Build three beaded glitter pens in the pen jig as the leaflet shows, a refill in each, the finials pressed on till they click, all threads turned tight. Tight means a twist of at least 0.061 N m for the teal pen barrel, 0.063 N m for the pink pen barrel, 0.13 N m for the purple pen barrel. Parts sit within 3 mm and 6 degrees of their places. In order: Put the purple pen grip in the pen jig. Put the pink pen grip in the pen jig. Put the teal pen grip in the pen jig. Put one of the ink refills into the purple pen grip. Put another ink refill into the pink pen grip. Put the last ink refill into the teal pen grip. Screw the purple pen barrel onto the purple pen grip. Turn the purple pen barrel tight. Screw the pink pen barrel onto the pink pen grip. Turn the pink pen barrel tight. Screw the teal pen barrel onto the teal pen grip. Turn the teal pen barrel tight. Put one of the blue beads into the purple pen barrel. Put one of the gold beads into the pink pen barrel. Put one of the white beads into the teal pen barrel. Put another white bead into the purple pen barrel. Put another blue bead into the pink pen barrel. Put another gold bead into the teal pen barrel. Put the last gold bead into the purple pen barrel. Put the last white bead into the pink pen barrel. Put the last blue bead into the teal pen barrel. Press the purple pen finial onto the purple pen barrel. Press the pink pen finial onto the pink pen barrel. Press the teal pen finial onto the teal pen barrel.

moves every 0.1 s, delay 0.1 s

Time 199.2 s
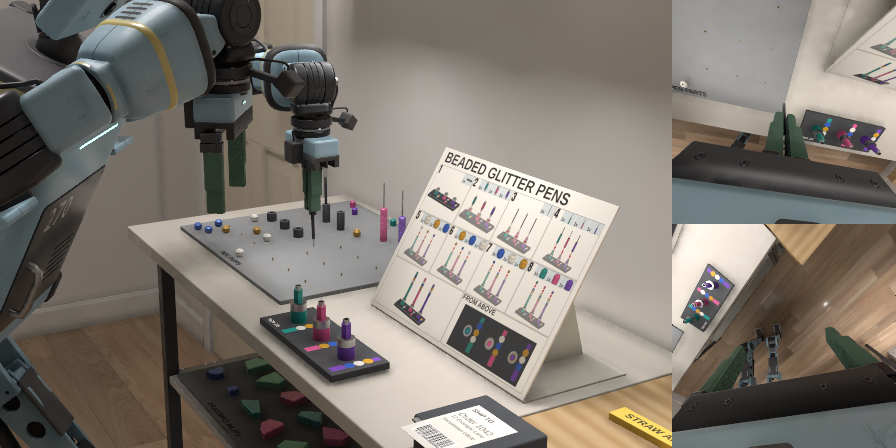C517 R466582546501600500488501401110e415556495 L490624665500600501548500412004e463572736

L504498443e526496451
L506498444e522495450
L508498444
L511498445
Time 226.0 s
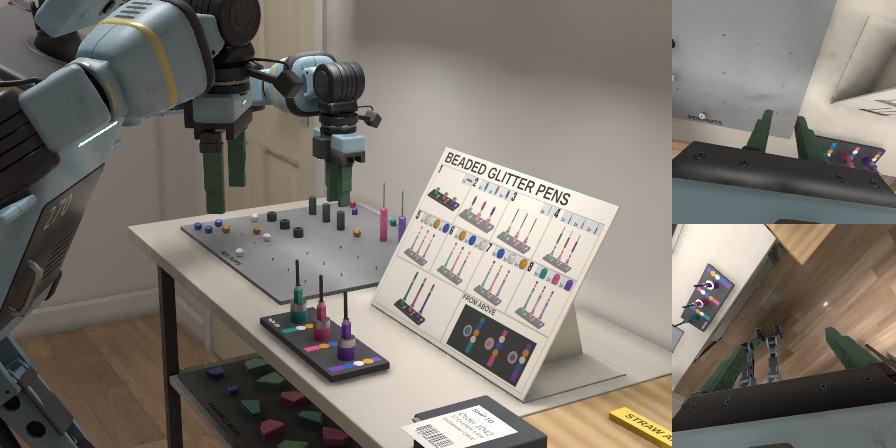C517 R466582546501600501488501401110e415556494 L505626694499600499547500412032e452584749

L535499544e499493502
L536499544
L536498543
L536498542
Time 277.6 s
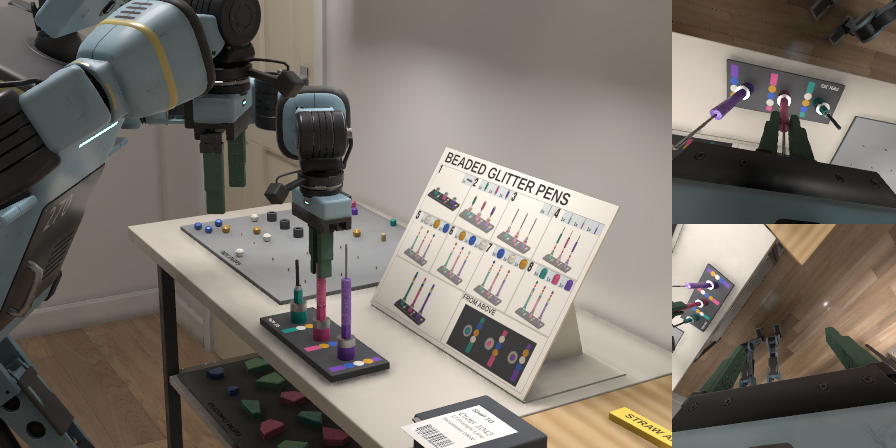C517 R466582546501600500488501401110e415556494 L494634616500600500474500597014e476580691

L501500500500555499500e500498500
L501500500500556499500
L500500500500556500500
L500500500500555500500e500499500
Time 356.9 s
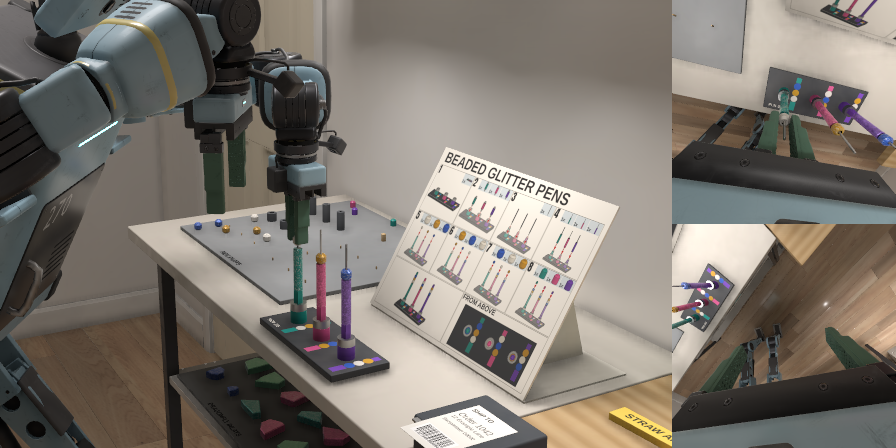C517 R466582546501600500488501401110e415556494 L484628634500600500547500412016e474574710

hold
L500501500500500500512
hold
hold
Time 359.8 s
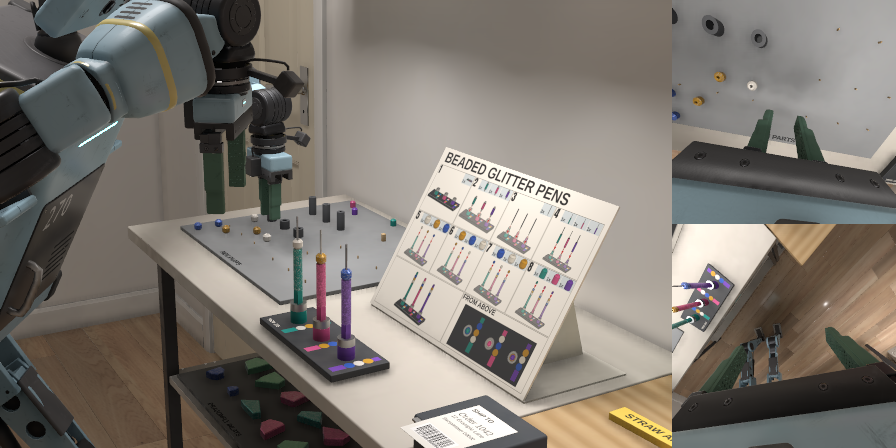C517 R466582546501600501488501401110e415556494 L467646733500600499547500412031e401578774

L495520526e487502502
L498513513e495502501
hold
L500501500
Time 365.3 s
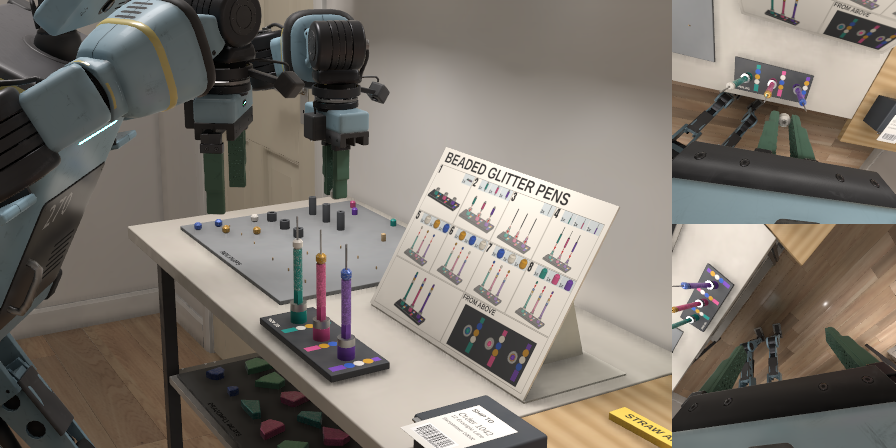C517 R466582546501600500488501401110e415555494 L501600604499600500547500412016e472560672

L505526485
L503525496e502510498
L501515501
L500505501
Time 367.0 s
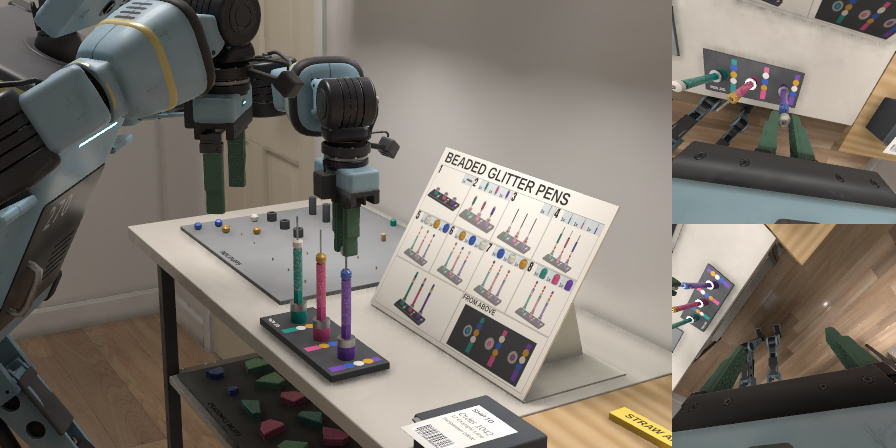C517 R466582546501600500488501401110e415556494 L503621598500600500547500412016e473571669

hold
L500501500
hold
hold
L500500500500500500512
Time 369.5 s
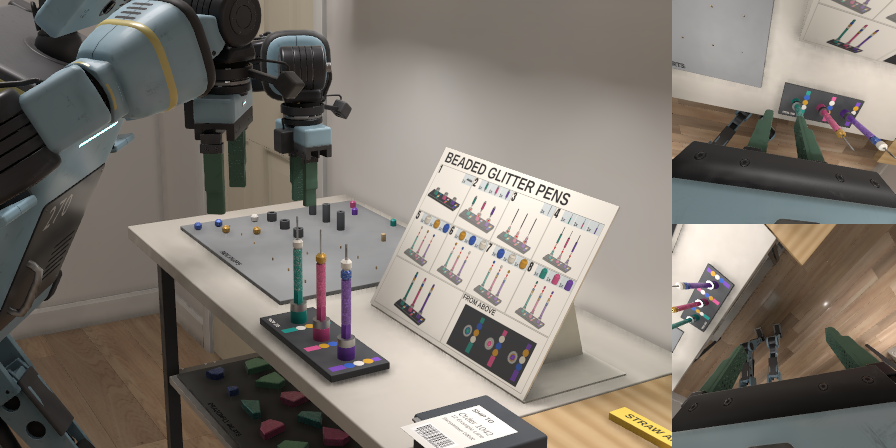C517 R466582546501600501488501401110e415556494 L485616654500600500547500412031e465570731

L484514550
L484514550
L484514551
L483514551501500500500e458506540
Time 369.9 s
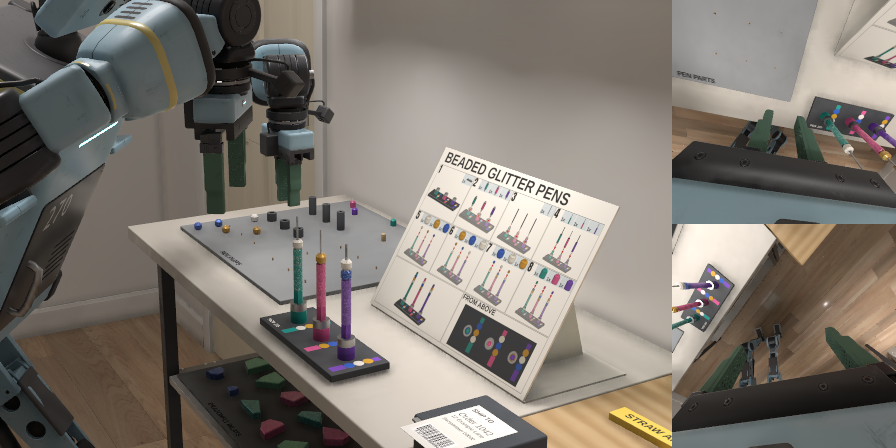C517 R466582546501600501488501401110e415556494 L477622675500600499547499412031e451575751

L483514550e454504538
L484514549
L484515550
L482514550
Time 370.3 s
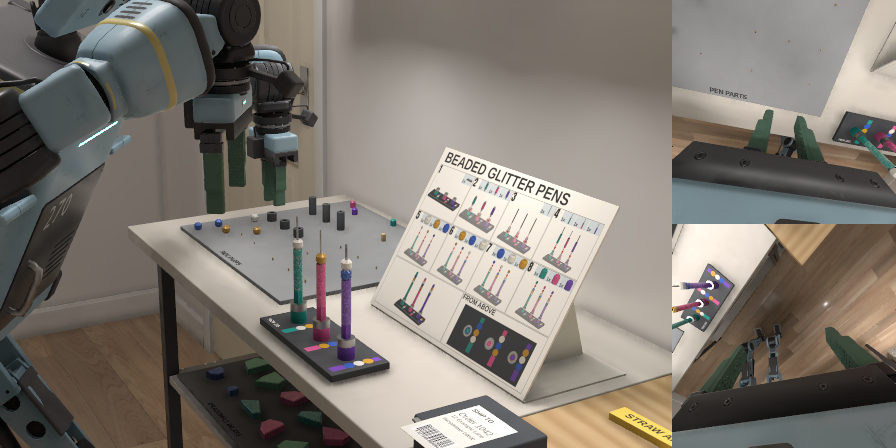C517 R466582546501600501488501401110e415556494 L470628697500600500547500412031e430577766

L480514549
L478514548
L476514548
L474514546
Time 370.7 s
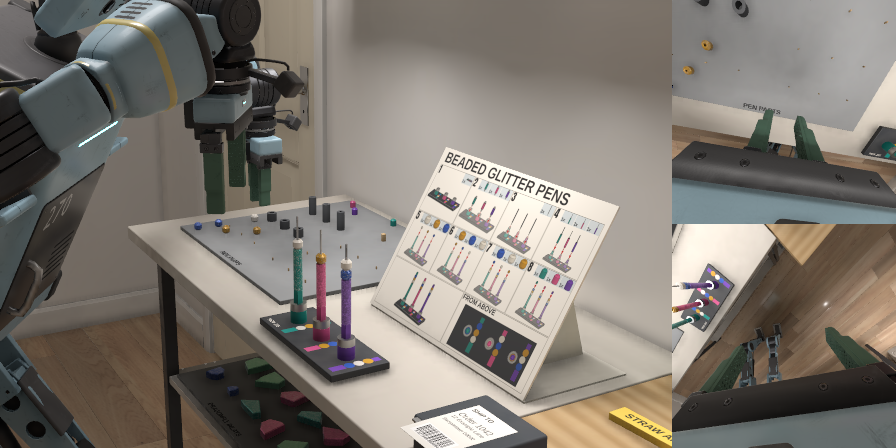C517 R466582546501600501488501401110e415556494 L461634718500600500547500412031e404578773

L473515545e440501504
L471515544
L469514543
L466514542
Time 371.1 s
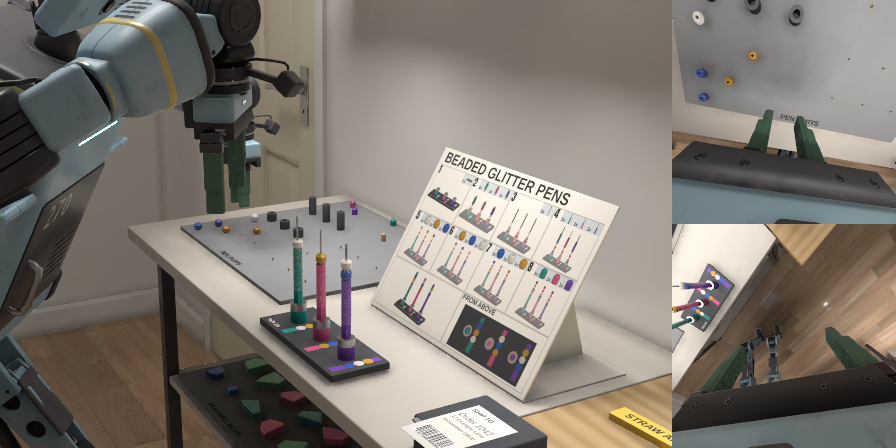C517 R466582546501600501488501401110e415556494 L449640737500600499547500412031e379578773

L466514541
L466514540e452495485
L466514539e458499483
L472515533
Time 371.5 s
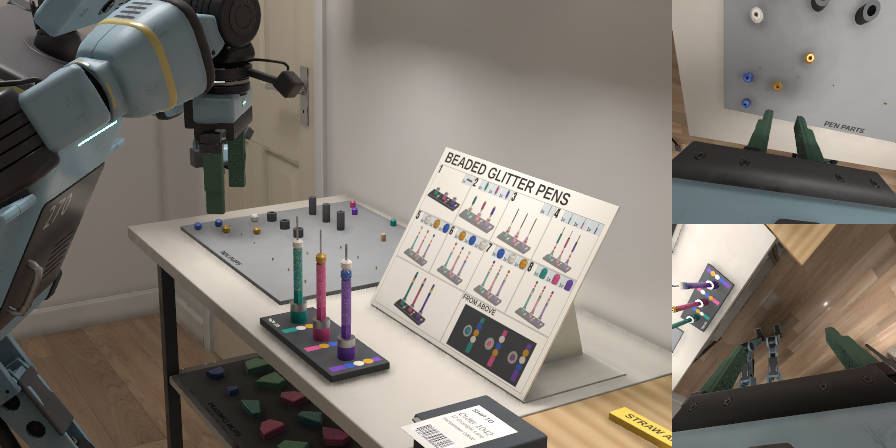C517 R466582546501600501488501401110e415556494 L434646754500600499547499412031e358576766

L480516523
L490513513501500500500
L496507505
hold
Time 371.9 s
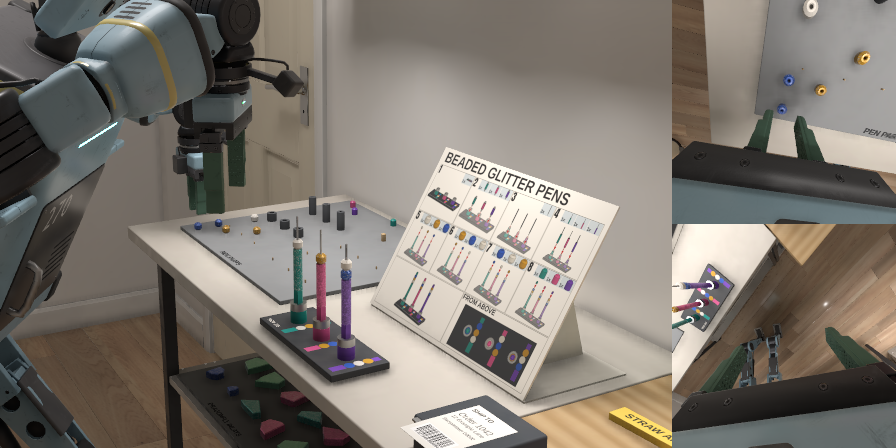C517 R466582546501600501488501401110e415556494 L427652763500600500547500412031e353575764

hold
L500509500
L500518500
L500519500e505505503
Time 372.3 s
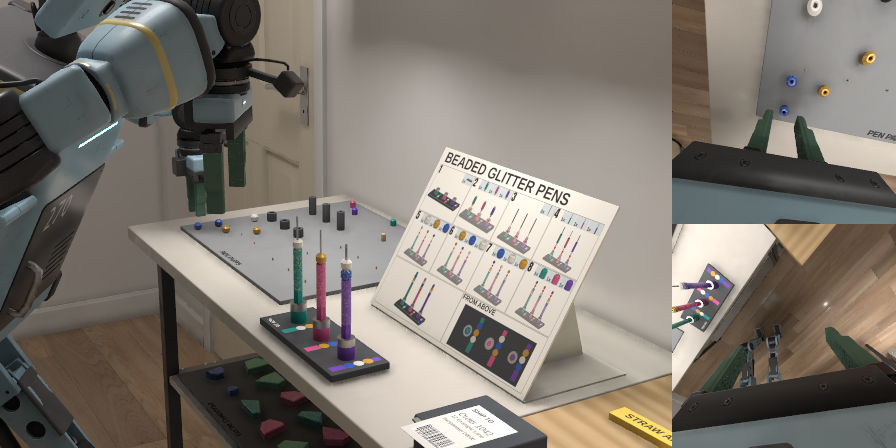C517 R466582546501600501488501401110e415556494 L427655763500600500547500412031e354575765

L500515500e503506502
L500509500
hold
L501500500
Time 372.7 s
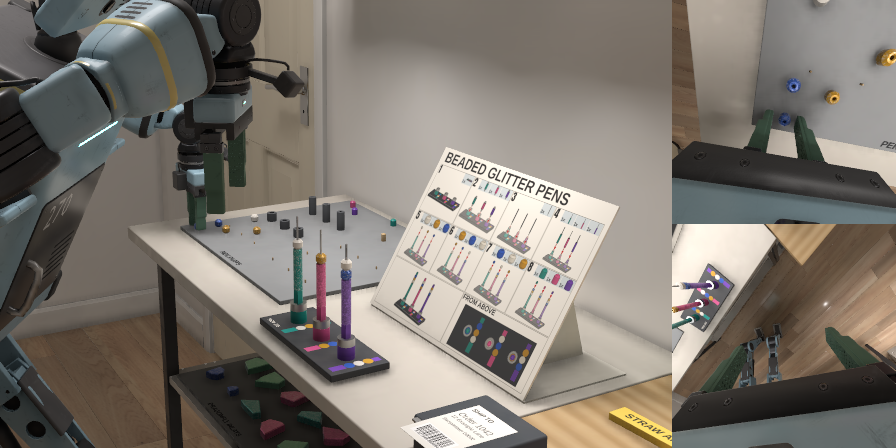C517 R466582546501600500488501401110e415556494 L427660763500600500547500412031e355577765

L501500500500500500482
L500500500
hold
hold
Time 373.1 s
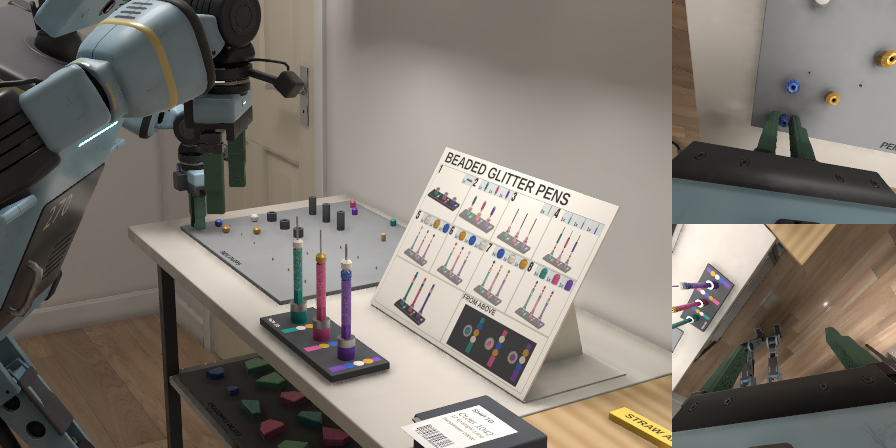C517 R466582546501600500488501401110e415556494 L427660763500600500547500412016e355577765

L501498499
L504491495
L510483489
L520480476
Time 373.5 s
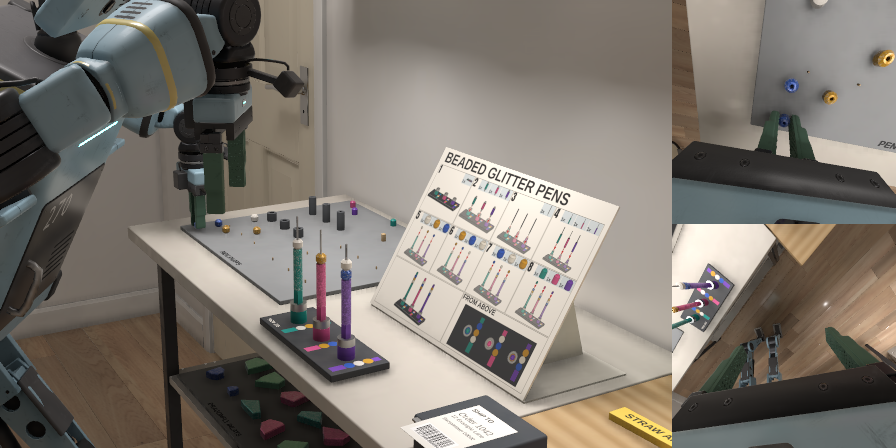C517 R466582546501600500488501401110e415556494 L428658761500600500547500412015e356576766

L529481465e528504513
L534483460e539507515
L535483460e546506514
L534483459e550506512
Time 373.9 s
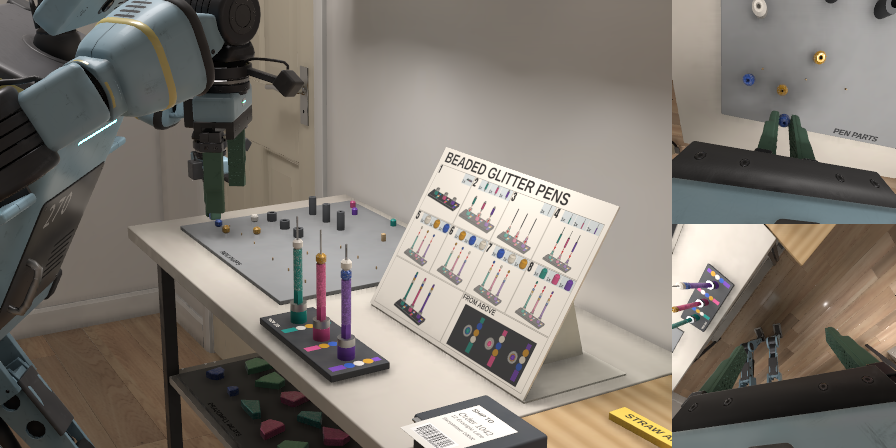C517 R466582546501600500488501401110e415556494 L440650747500600500547500412015e372578771

L533482458
L531482457
L529483456
L527483455
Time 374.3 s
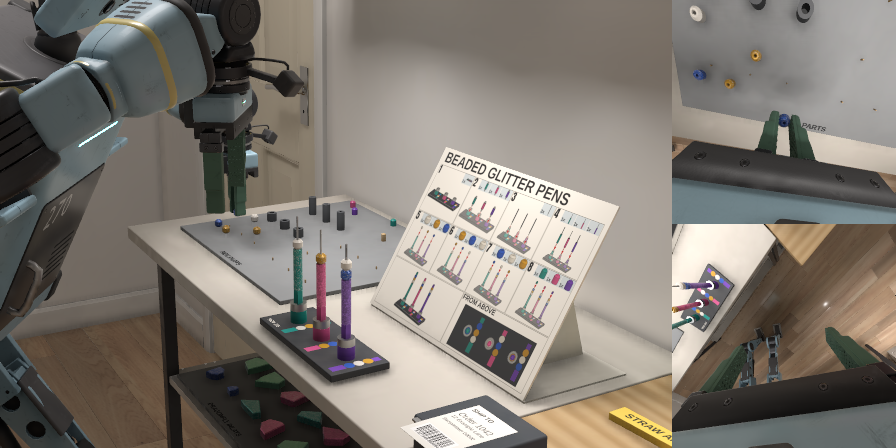C517 R466582546501600500488501401110e415556494 L454642729500600501547501412015e396579774

L525483454
L524482453
L521482451499500500500
L519483450e557492478
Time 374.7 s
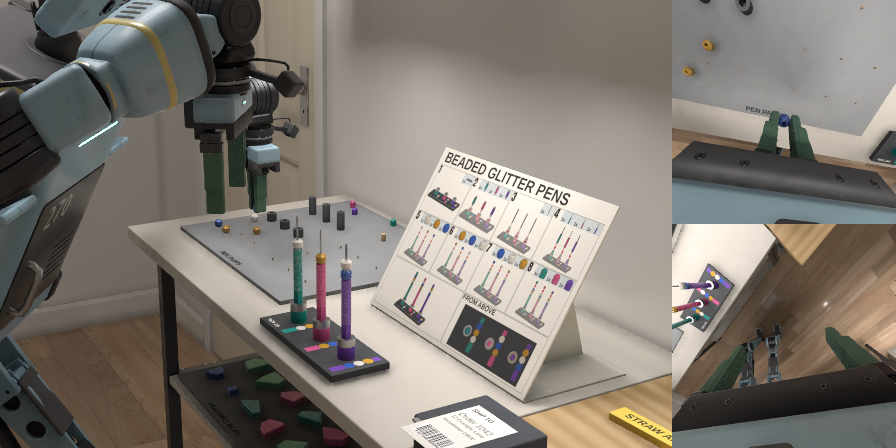C517 R466582546501600500488501401110e415556494 L465635709500600501547501412015e422578769

L517483450e555489473
L516482450e551488471
L514483450
L515483450
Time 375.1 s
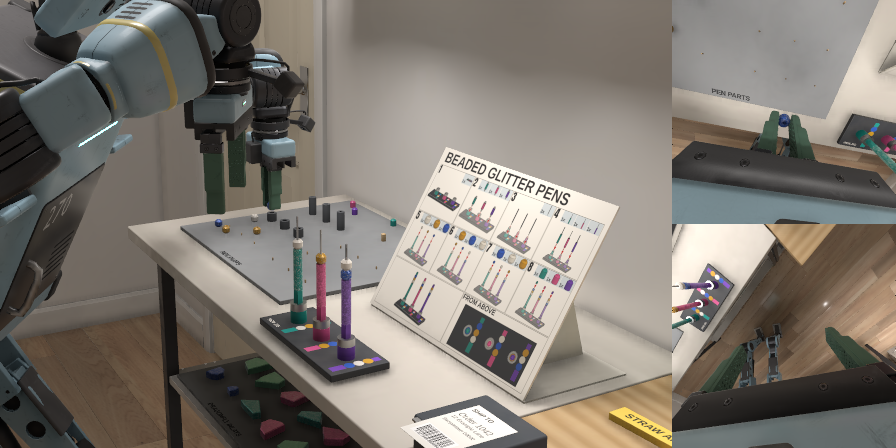C517 R466582546501600500488501401110e415556494 L472627688500600500547500412015e444574756

L515483450
L515483449
L515483449e533485456
L515483450
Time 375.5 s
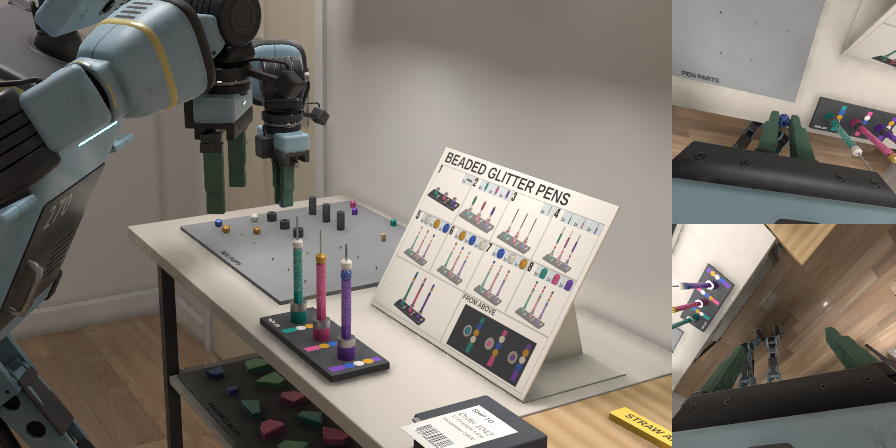C517 R466582546501600500488501401110e415556494 L479620666500600501547501412015e461569738

L515482450
L515483450
L515483449
L515483450
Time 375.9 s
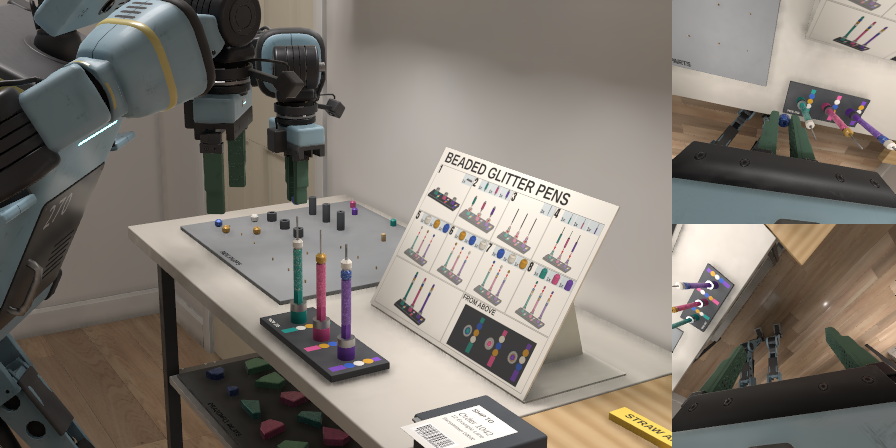C517 R466582546501600500488501401110e415556494 L485613645500600501547501412015e471564717

L515483450
L515484450e507488450
L514489453e503490452
L510503467
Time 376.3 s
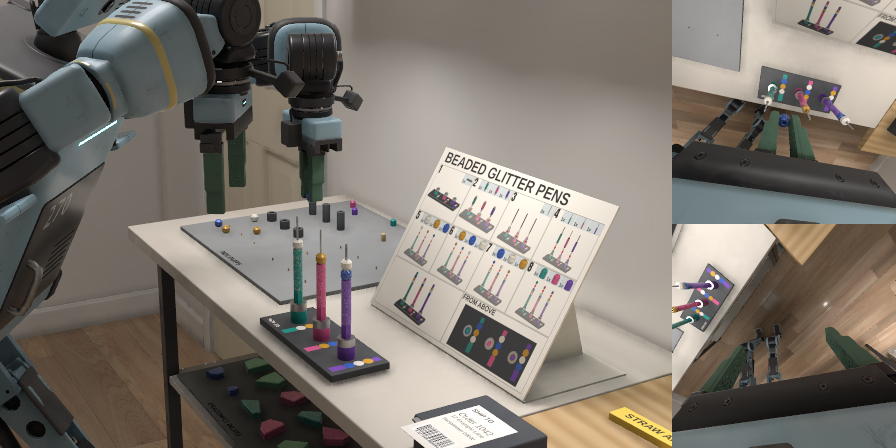C517 R466582546501600500488501401110e415556494 L492606623500600501547501412015e474560694

L505515483
L503514495
L501505499499500500500
hold
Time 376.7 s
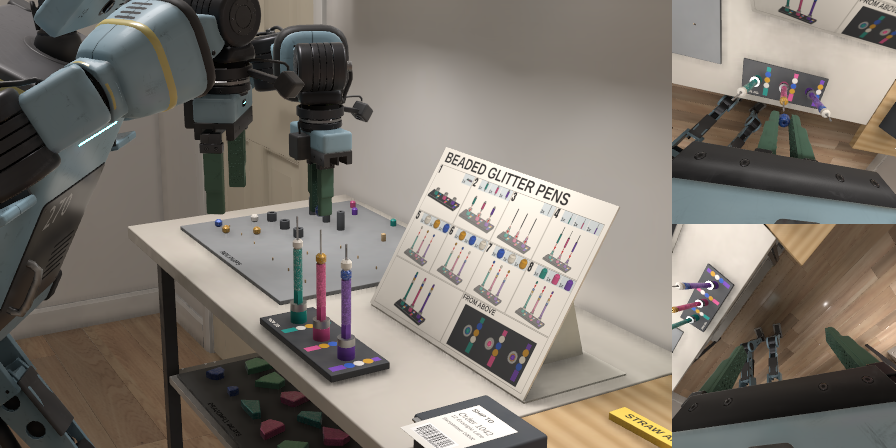C517 R466582546501600500488501401110e415556494 L494609616500600500547500412015e475562690

hold
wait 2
L500500501
L500500501
hold
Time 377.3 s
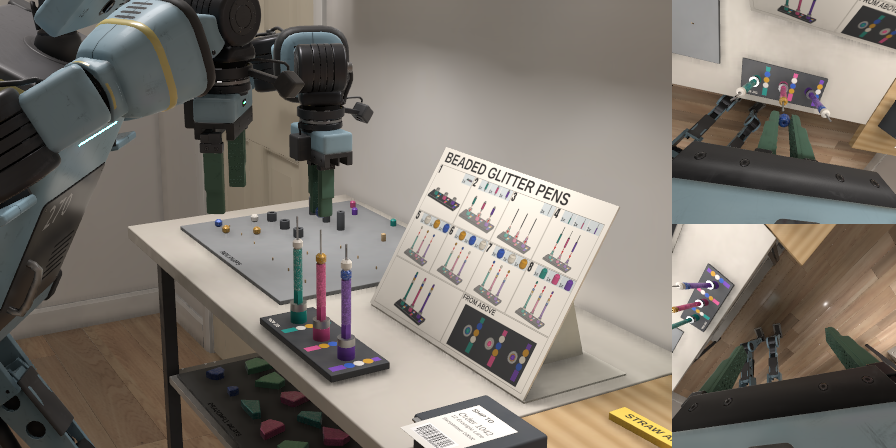C517 R466582546501600500488501401110e415556494 L494609616500600500547500412015e475562690

hold
L500507501
L500513501
L500515501
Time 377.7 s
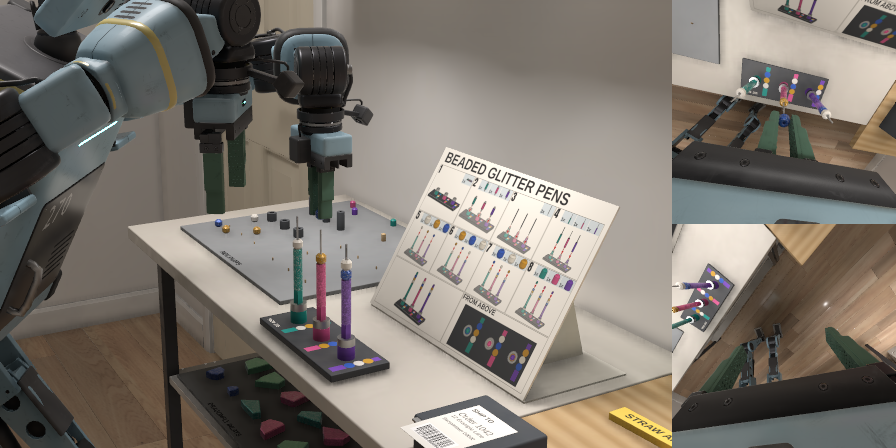C517 R466582546501600500488501401110e415556494 L494612617500600500547500412015e475564691

L500513500
L500515499
L500519500
L500521500
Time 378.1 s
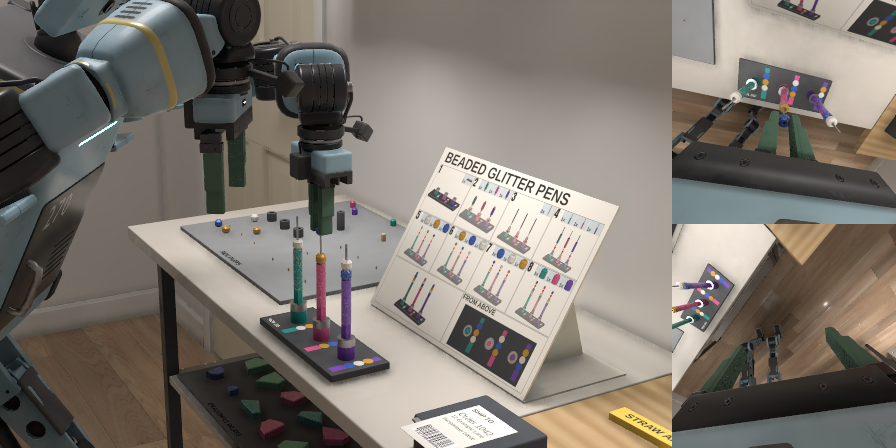C517 R466582546501600501488501401110e415556494 L494619617500600500547500412015e476567691

L500519500e501508501
L500512500e500501501
hold
hold
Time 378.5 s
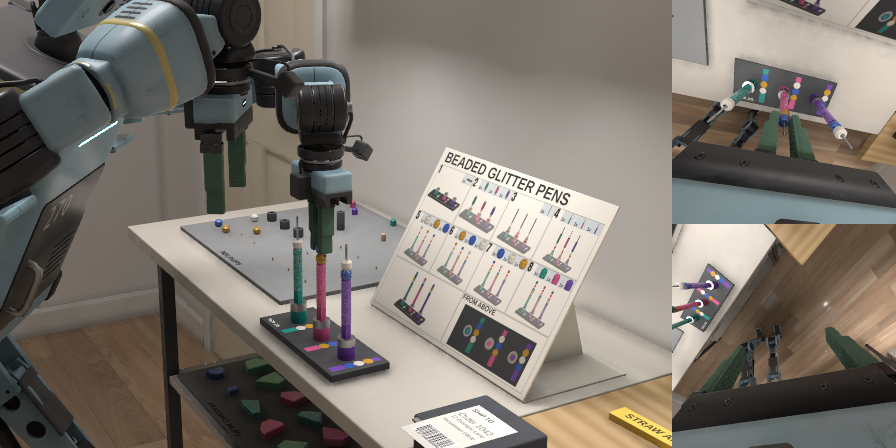C517 R466582546501600501488501401110e415556494 L494624617500600500547500412015e476569691

hold
L500500500500500500513
hold
hold
hold
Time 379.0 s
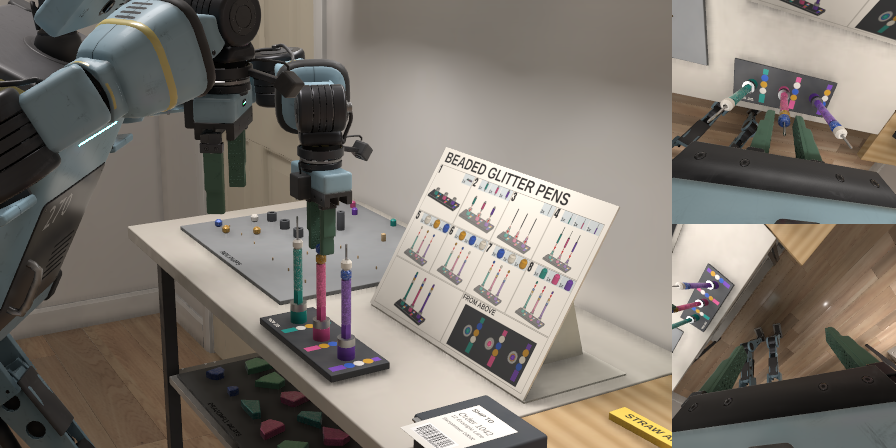C517 R466582546501600500488501401110e415556494 L494624617500600500547500412028e476569691

L500493500
L500482500
L499468502
L498456506
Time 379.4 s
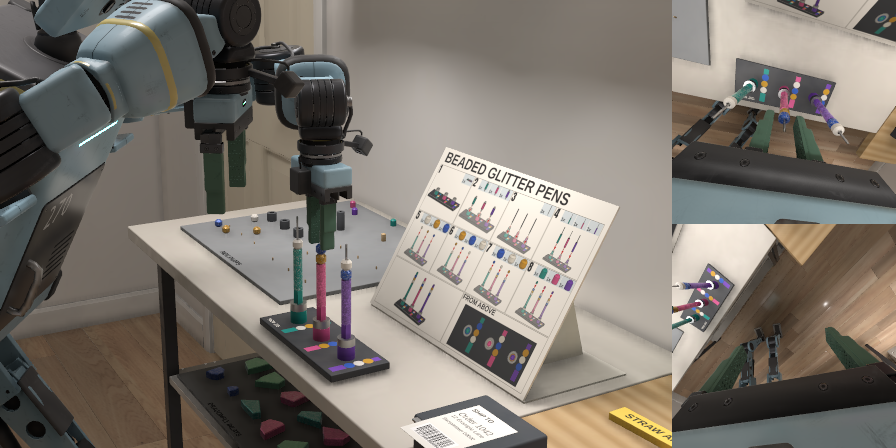C517 R466582546501600500488501401110e415556494 L494619617500600500547500412028e475566692

L495463519
L491486537
L488506549e494502551
L488514553
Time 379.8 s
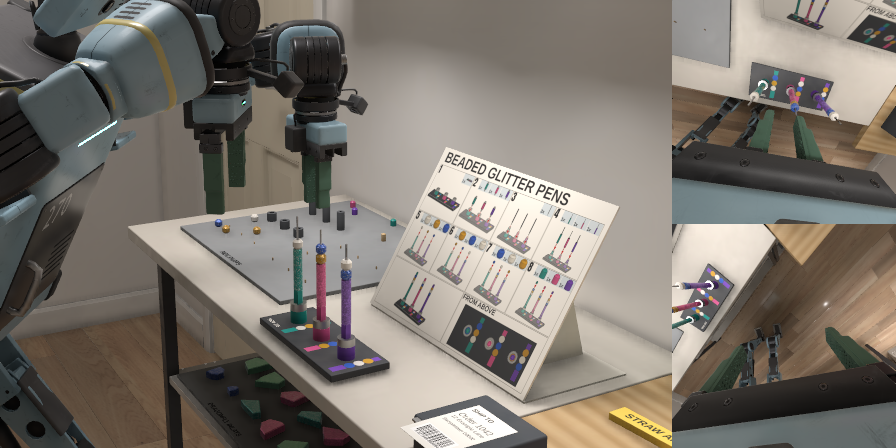C517 R466582546501600501488501401110e415556494 L491608628500600500547500412028e473562705

L487516552
L487518551
L487517551
L487517552
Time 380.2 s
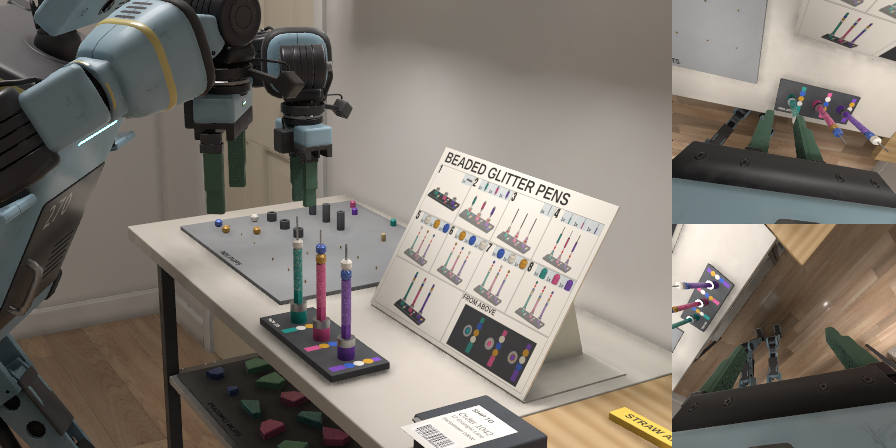C517 R466582546501600501488501401110e415556494 L485615650500600500547500412028e467567727

L487517552e473509547
L488517552e469507545
L488517551
L487517551
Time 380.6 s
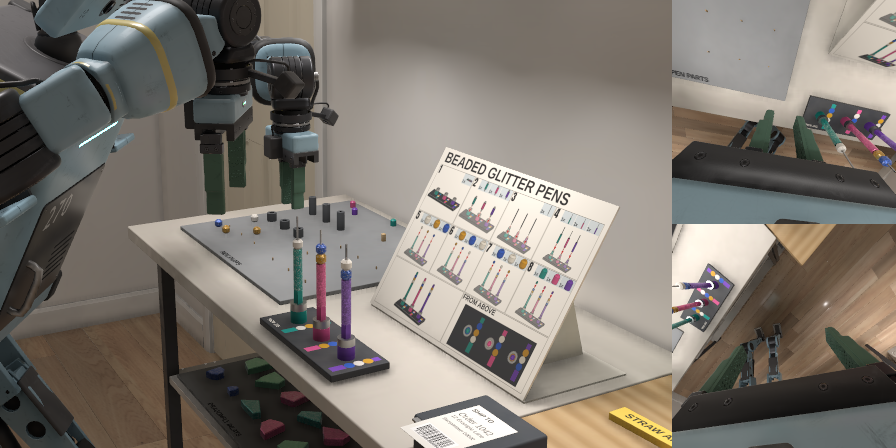C517 R466582546501600501488501401110e415556494 L480622672500600499547500412028e454571747

L487518552501499500500
L487516552
L487516551
L487517551
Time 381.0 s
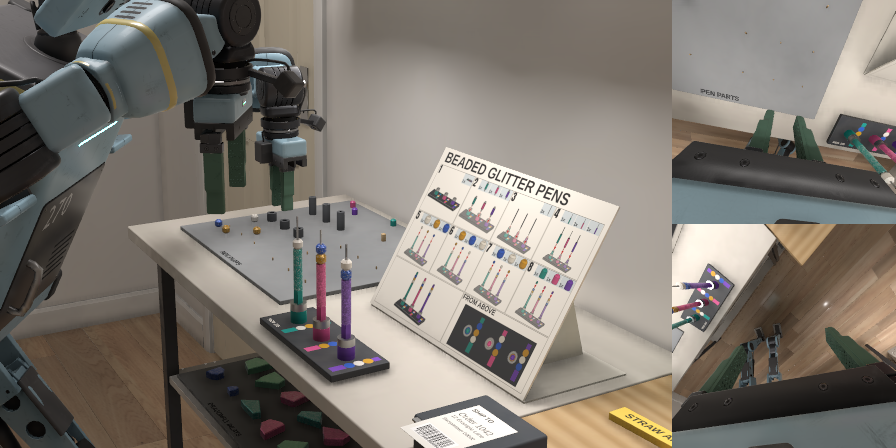C517 R466582546501600501488501401110e415556494 L474630694500600500547500412028e434577763

L487517551
L488517552
L487517552
L487517552
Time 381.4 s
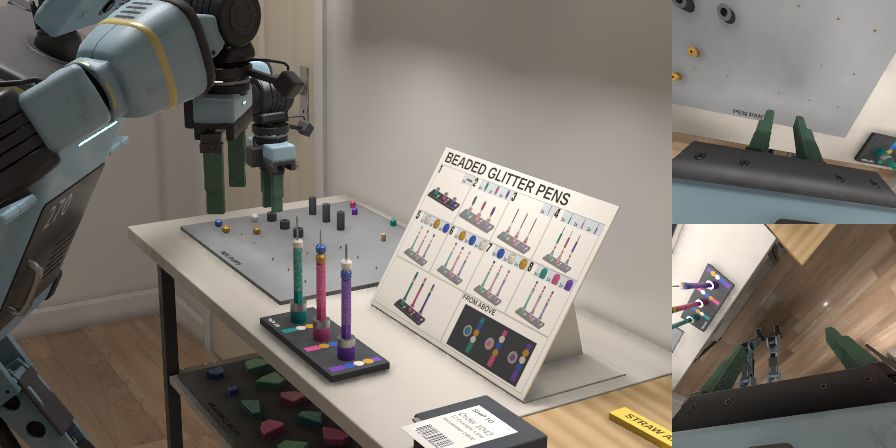C517 R466582546501600501488501401110e415556494 L468637716500600500547500412028e412579772

L487516551
L487516551e458502505
L488517552e462503503
L488517552e467501500
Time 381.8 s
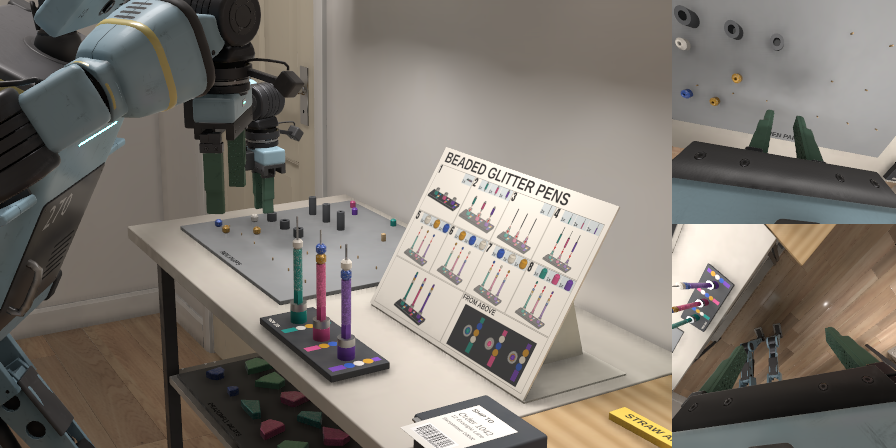C517 R466582546501600501488501401110e415556494 L462644738499600500547500412028e393579774

L490517543e474499500
L491519529
L496514516
hold
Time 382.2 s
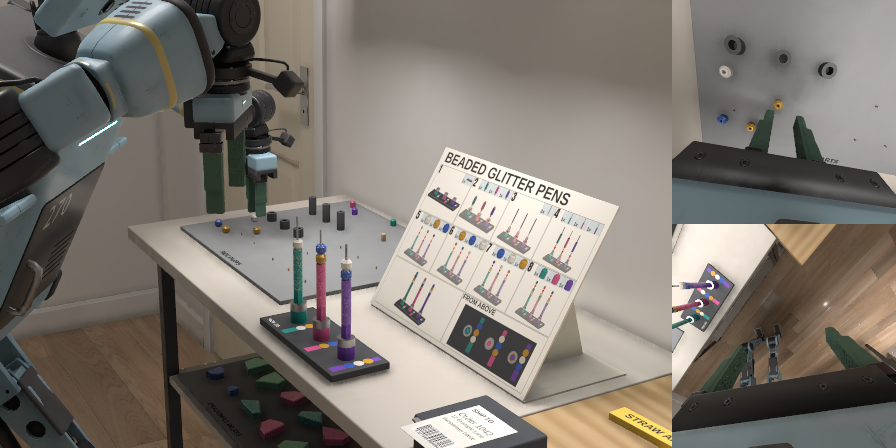C517 R466582546501600500488501401110e415556494 L458652754500600499547500412028e386579774

L500501501
hold
hold
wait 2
L501500499
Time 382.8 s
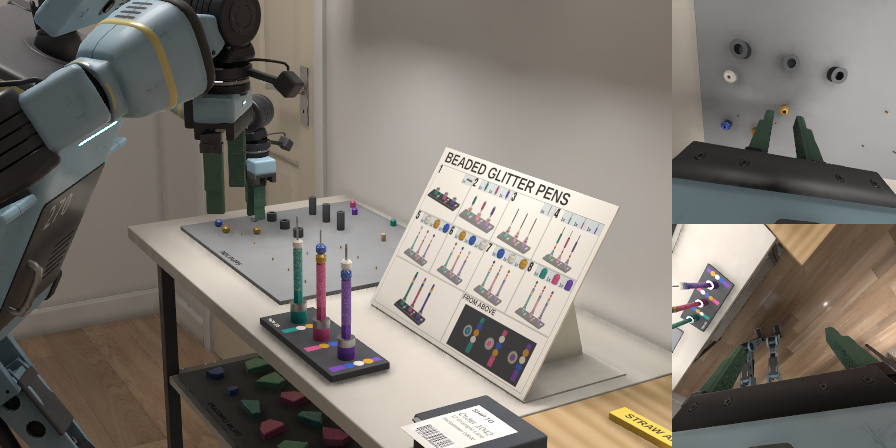C517 R466582546501600500488501401110e415556494 L458653755500600500547500412028e386579774

hold
L500500499
hold
hold
L500509501
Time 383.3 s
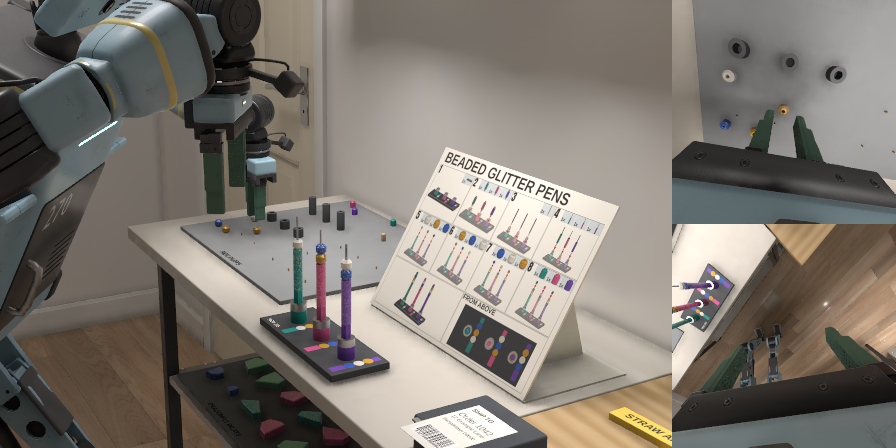C517 R466582546501600500488501401110e415556494 L458653754500600500547500412028e386579774

L500518501
L500519501
L500515501
L500509500
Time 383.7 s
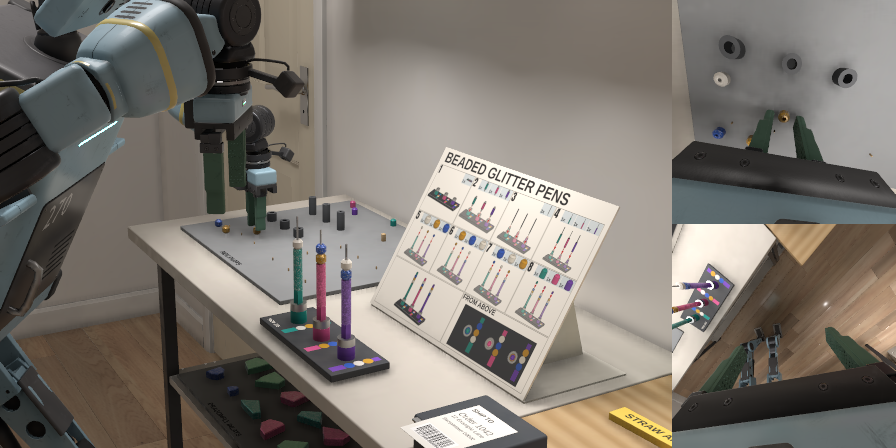C517 R466582546501600500488501401110e415556494 L458660755500600500547500412028e388579774

hold
hold
L500500500500500500484
hold
hold
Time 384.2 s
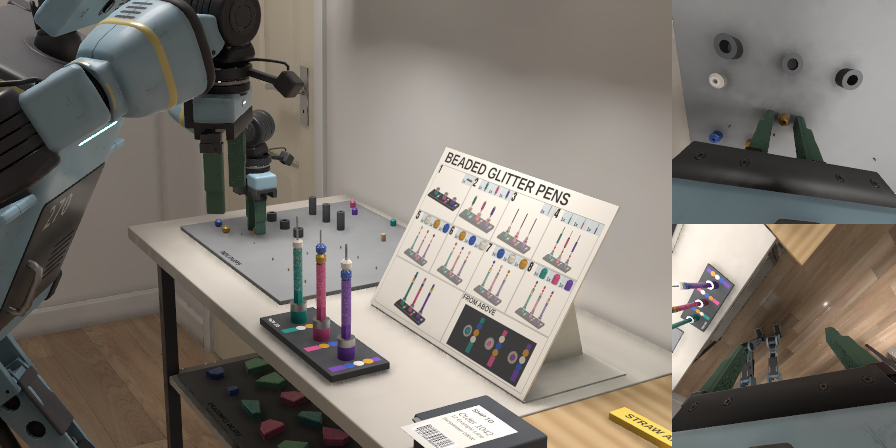C517 R466582546501600500488501401110e415556494 L458661755500600500547500412022e389579774

hold
L500498499
L501490494
L503482487
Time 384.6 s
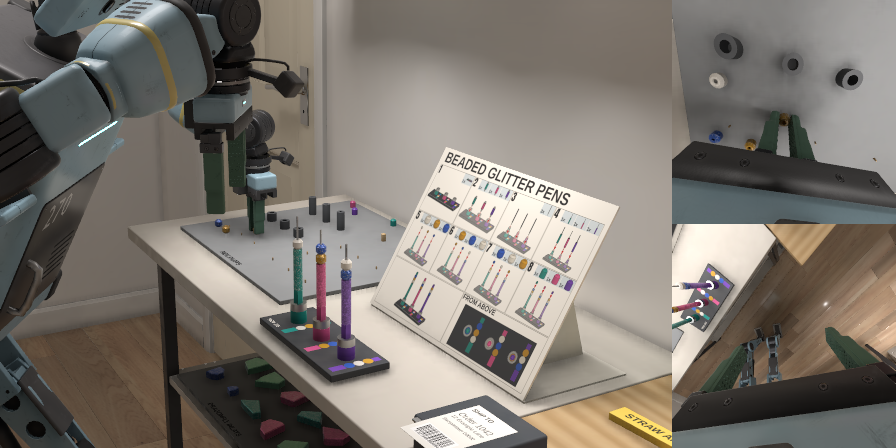C517 R466582546501600500488501401110e415556494 L458660754500600500547500412015e389579774

L506479473
L509479459
L511480452
L511480451
